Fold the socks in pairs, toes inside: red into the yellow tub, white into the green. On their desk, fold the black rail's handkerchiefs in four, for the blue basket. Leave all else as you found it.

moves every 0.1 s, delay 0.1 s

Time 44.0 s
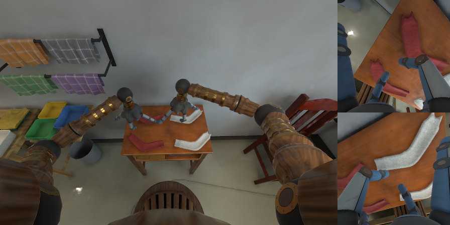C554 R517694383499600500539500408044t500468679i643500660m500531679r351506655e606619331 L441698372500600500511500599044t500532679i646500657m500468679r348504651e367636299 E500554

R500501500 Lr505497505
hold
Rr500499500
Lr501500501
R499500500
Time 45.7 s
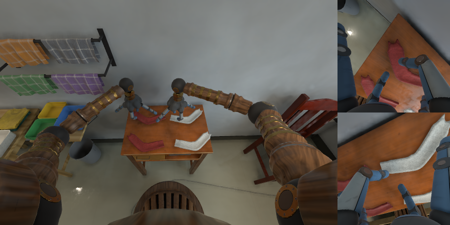C554 R512698388500600499540499409044t500468679i643500660m500531679r354500657e600619334 L438701395500600500508500600044t500532679i646500657m500468679r354500657e374631312 E500554

R481506506 L498506508
R477507506e483498508 L498506506
R473507506 L498506506
R472507506 L499506505
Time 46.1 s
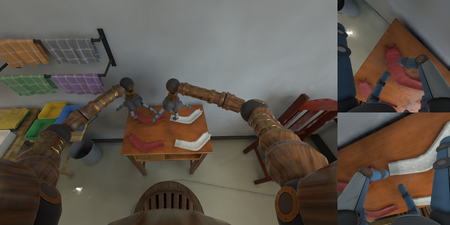C554 R504700390500600499541499409044t500468679i643500660m500531679r354500657e592619337 L438704399500600500508500600044t500532679i646500657m500468679r354500657e376631314 E500555

R472508506 L499506504
R474508506 L499506503
R476509505 L499507503
R481510505 L499508502
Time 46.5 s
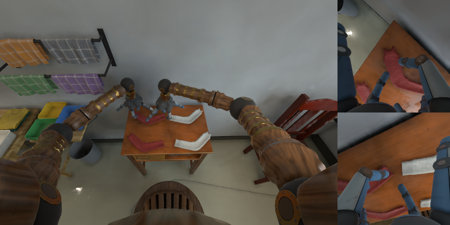C554 R493704393500600499540499409044t500468679i643500660m500531679r354500657e581619341 L438706400500600500508500600044t500532679i646500657m500468679r354500657e377631315 E500554

R485511505 L499508501
R489513504 L499509500
R492514503 L500509499
R496509502 L500506500
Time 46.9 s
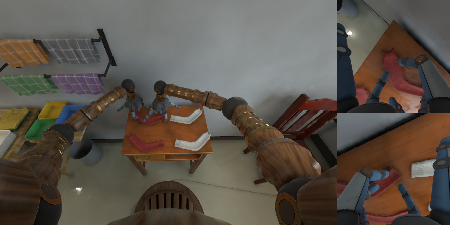C554 R487709395500600499540499409044t500468679i643500660m500531679r354500657e573620342 L438709401500600500508500600044t500532679i646500657m500468679r354500657e378631315 E500554

R498504501
L499501500
hold
hold
hold
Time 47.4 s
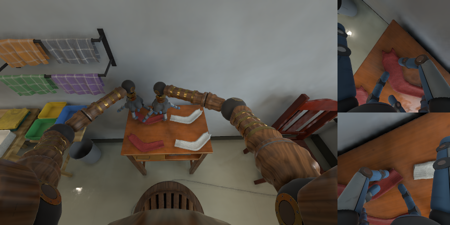C554 R486710395500600500540500409044t500468679i643500660m500531679r354500657e572621342 L438710401500600500508500600044t500532679i646500657m500468679r354500657e378632315 E500554

L499501499
hold
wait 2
R499502500 L499503500
R499505500 L499507500
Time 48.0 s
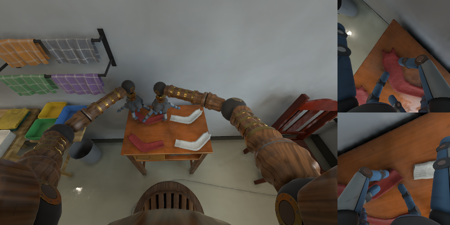C554 R486710395500600500540500409044t500468679i643500660m500531679r354500657e572621342 L438710400500600500508500600044t500532679i646500657m500468679r354500657e378632315 E500554

R499506500 L499510500
R499505500 L499510500
R499503500 L500508500
R499503500 L500507500
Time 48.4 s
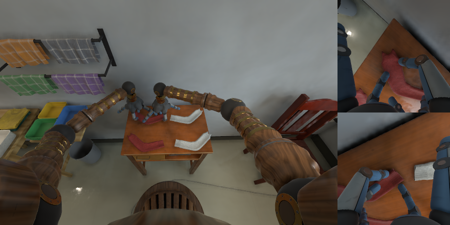C554 R486712395500600500541500409044t500468679i643500660m500531679r354500657e571622341 L438713400500600500508500600043t500532679i646500657m500469678r354500657e379633315 E500554

L500506500
L500504500t500498500i499500501m500502500r501500501
Lt500495498i496500504m500506498r505500504
L499504500t500494498i492500507m500507498r507500506
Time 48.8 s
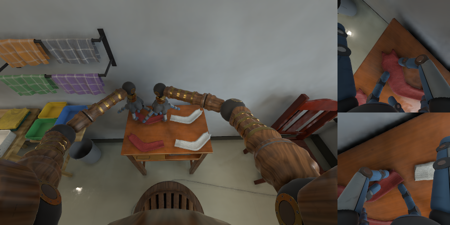C554 R486713395500600500541500409044t500468679i643500660m500531679r354500657e571622342 L438713401500600500508500600042t500531678i646500657m500470678r354500657e379633315 E500555

R499502501 Li491500507r508500506
Lt500499500i492500507m500500501r508500506
R499501500 Lt500501501r508500506
Lt500502501i496500503m500496502r508500505
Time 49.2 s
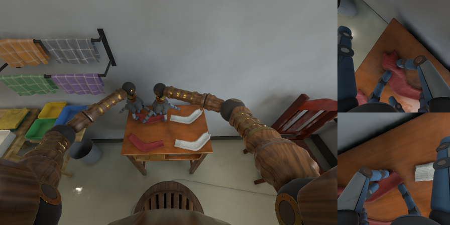C554 R486713395500600500541500409044t500468679i643500660m500531679r354500657e571622341 L438714401500600500508500600030t500526676i637500665m500476676r363500664e379633315 E500554

Li499500500r503500502
R499502500 Lt500502501i503500498m500495502r498500498
R499504500 Lt500503502r493500496
R499505500 Li504500496r493500495
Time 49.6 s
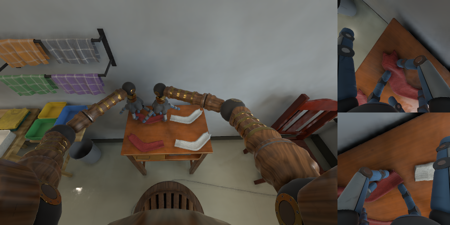C554 R486713395500600500540500409044t500468679i643500660m500531679r354500657e571622341 L438714401500600500508500600031t500526677i635500667m500475676r368500668e379633315 E500554

R499504500 Li505500496r494500496
R499504500 Li505500495m500496502r495500496
Li507500494
Lr495500495
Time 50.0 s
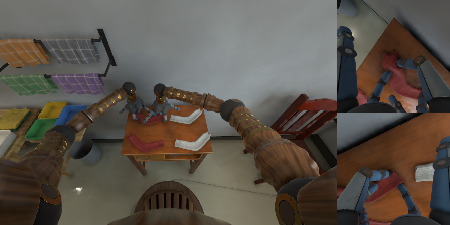C554 R486714395500600500540500409044t500468679i643500660m500531678r354500657e571623341 L438714401500600500508500600033t500527678i639500664m500474676r361500664e379633315 E500554

hold
Rm500501501
Rt500500501 Lr496500496
Ri503500497
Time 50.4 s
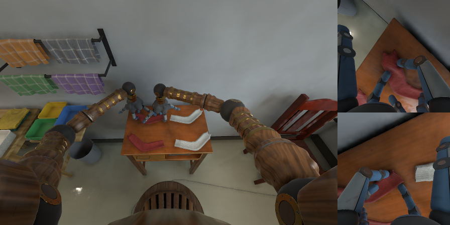C554 R486714396500600500540500409044t500468679i643500660m500531679r354500657e571623341 L438714401500600500508500600033t500527678i641500662m500474677r361500664e379633315 E500554

R499503500t500504500m500496500 Lt500499500m500501500r495500495
Rt500505500m500495500 Lt500495498i500500499m500507498r498500498
R499503500t500506500m500495500 Lt500491495i496500503m500513494r501500501
Rt500505500m500495500 Lt500491496i494500505m500512495r504500503
R500502500t500505500m500495500 L500503500i495500504m500509496r505500503
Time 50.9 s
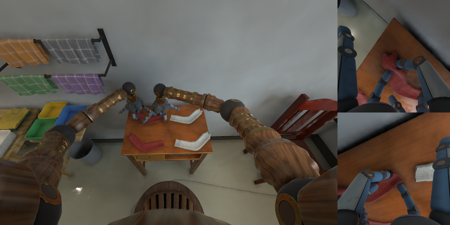C554 R486713395500600500540500409035t500473679i642500661m500528679r354500657e571623341 L438714400500600500508500600023t500522676i637500665m500480674r363500666e379633315 E500554

Rt500505500m500495500 Li496500502m500504499r505500504
Rt500505500m500495500 L499503500t500498500i497500502m500502500r507500504
Rt500505500m500495500 L499504501t500498500i498500502m500502500r508500505
Rt500505500m500495500 L499504501t500498500i494500503r506500504
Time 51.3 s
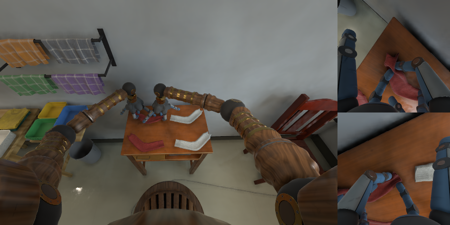C554 R486713395500600500540500409024t500479679i642500661m500522679r354500657e571623341 L438715400500600500508500600009t500516673i630500670m500488671r369500670e379633315 E500554

Rt500505500m500495500 L499504500t500498500i496500502m500503499r506500503
Rt500505500m500495500 L499504499i499500500r504500502
Rt500505500m500495500 Lr502500501
Rt500505500m500495500 Lt500499501m500502500r504500502
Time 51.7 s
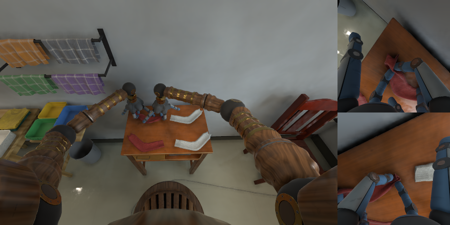C554 R486713395500600500540500409012t500485679i642500661m500517679r354500657e571623341 L438715401500600501508499600004t500513673i622500675m500490671r376500673e379633315 E500554

Rt500505500m500494500
Rt500506500m500494500 Lt500498501m500502500
Rt500506499m500494499 Lt500497500m500503499r504500502
Rt500508500m500492501 Lm500504499r504500502
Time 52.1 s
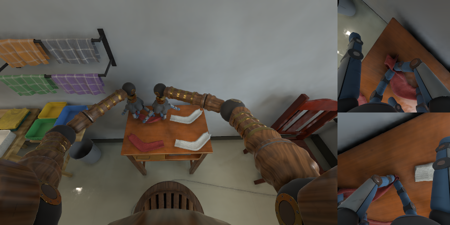C554 R486713395500600500540500409003t500490680i642500661m500512680r354500657e571622341 L438715401500600501508499600002t500512673i622500675m500491671r378500674e379633315 E500554

R499503500m500492500 Lt500497499
Rt500511494i502500498m500487493r502500501 L499504499m500505498
R499504500t500519490i498500501m500479488r506500505 Lt500497499r504500501
Rt500522488i494500505m500474485r508500506
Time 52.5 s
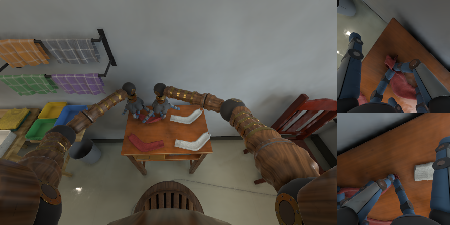C554 R486712396500600500540500409000t500490683i642500661m500510683r355500658e571622342 L438715401500600501508499600001t500511674i622500675m500491672r379500675e379633315 E500554

R499503500i493500505r508500506 Lr504500502
R499503500i494500504r508500506 Lm500505497r504500502
Ri496500503r508500506 Lt500496498
Ri499500500r508500505 L499504499
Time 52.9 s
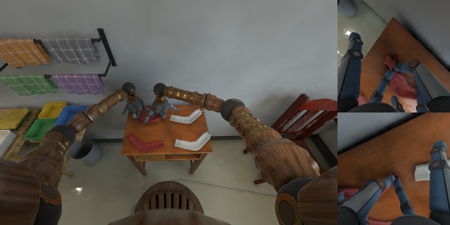C554 R486712395500600500540500409000t500490683i631500670m500510683r364500665e571622341 L438714401500600501508499600001t500511674i622500675m500491673r381500676e379633315 E500554

Ri502500499r508500505 Lm500506497
Rr508500505
Ri496500502r508500505
R499502500i498500501r509500505
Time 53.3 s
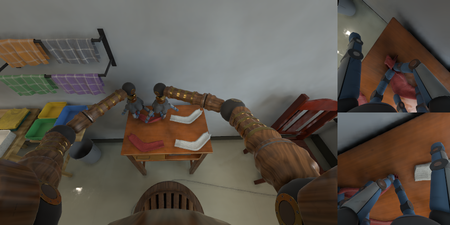C554 R486712395500600500540500409000t500490683i630500670m500509683r373500671e571622341 L438714401501600501508499600001t500511674i622500675m500491673r382500676e379633315 E500554

Ri498500501r507500504 L498504500
R499503501i496500502r505500502
Rr504500501
L499503500
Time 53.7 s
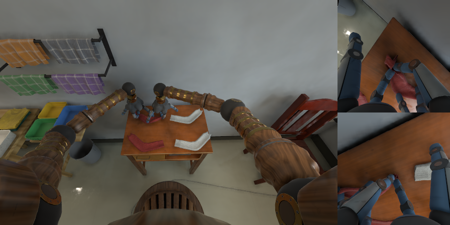C554 R486712395500600500540500409000t500490683i626500672m500510683r382500676e571622341 L438714401501600501508499600000t500511674i622500675m500491673r382500676e379633315 E500554

Ri496500502
L499504500
Ri497500501
Ri497500501
Ri497500501
Ri496500501
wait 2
R500501500 L498502500
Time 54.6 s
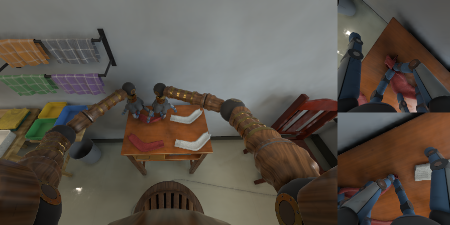C554 R486712396500600500540500409000t500490683i615500677m500510683r385500677e571622341 L438714401501600501508499600000t500511674i622500675m500491673r382500676e379633315 E500554

R500499500 L498499500
R499496501 L498496500t500496498
R499494501 L499493500
R499493500 L499491500
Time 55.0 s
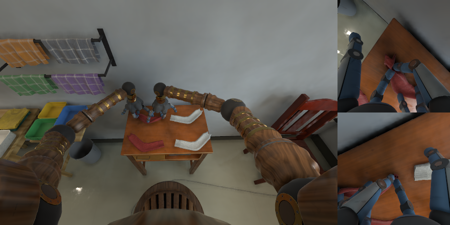C554 R486711395500600500540500409000t500490683i615500677m500510683r385500677e571622341 L438713400500600500508500600001t500511674i622500675m500491673r384500677e379633315 E500554

R499493500 L499491500
R499492499 L499491499
R499491499 L499491499499500501500
R499491499 L499491499
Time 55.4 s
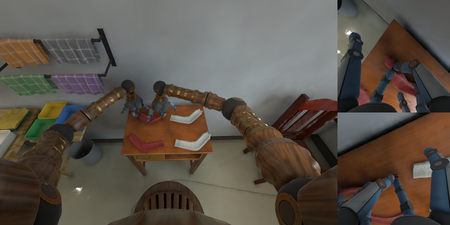C554 R486708395500600500540500409000t500490683i615500677m500510683r385500677e572621342 L438709400500600500508500600001t500511675i622500675m500491673r384500677e378631315 E500555

R499491498500501499500 L499491498
R499491498 L499492497
R499491498500500500500 L499492497
R500492497 L499493497
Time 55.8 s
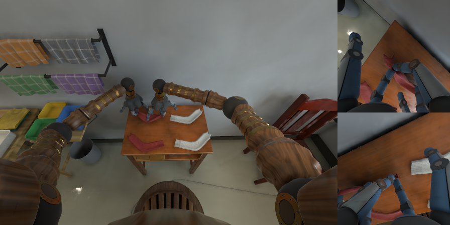C554 R486703394500600500540500408000t500490683i615500677m500510683r385500677e573619342 L438705399499600500508500600001t500511675i622500675m500491673r384500677e376630315 E500554

R500493497 L499494498
R499496498 L499496499
hold
hold
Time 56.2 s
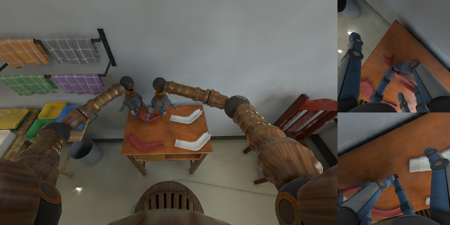C554 R486700393500600500540500408000t500490683i615500677m500510683r385500677e575618343 L438702399499600500508500600001t500511675i622500675m500491673r384500677e375629315 E500554

hold
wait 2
R499497494 L500498494
R499494488500501500500 L500495488500501499500
R499494484 L500494485
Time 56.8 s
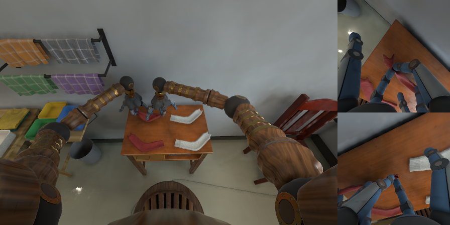C554 R486700392500600500540500408000t500490683i615500677m500510683r385500677e575619342 L438701397499600499508501600001t500511675i622500675m500491673r384500677e375629315 E500555

R499494483500501500500 L499495484500501500500
R499493482500502500500 L499495484500501500500
R499493482 L500494483500501499500
R499494481500501499500e510500498 L500494482499502499500e496505490
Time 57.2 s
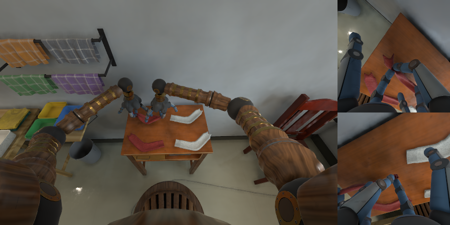C554 R486696385500600501538501407000t500490683i615500677m500509683r385500677e579620341 L438698391499600500509500600001t500511675i622500675m500491673r384500677e371630310 E500555

R499494480 L499495482499502500500
R499494479499502500500 L499495481
R499495478 L499495481500501500500
R499496477499501500500 L499497480500502499500
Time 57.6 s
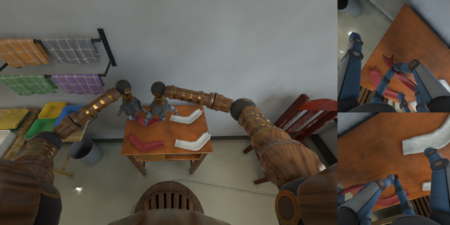C554 R486693376500600501536501407000t500490683i615500677m500509683r385500677e582621340 L438695383500600500512500599001t500511675i622500675m500491673r384500677e368632305 E500554

R498497477499501500500 L498498479
R498498477 L498498479499501500500
R498498477500501499500 L499498479499501500500
R498498477500502499500 L499499479499501500500
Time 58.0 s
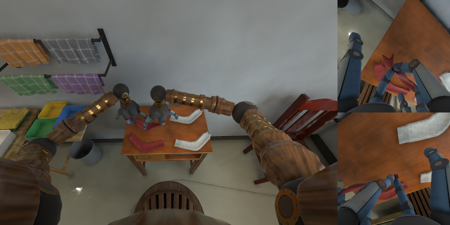C554 R486691366499600500534500406000t500490683i615500677m500509683r385500677e585623338 L438693374500600501514499599001t500511675i622500675m500491673r384500677e364633299 E500554

R498499477 L498499478499501500500e491496492
R497499476499501500500 L498499479499501500500e486488495
R497499476499501500500 L497499479499502500500e488490495
R497499477 L498500479e492497491
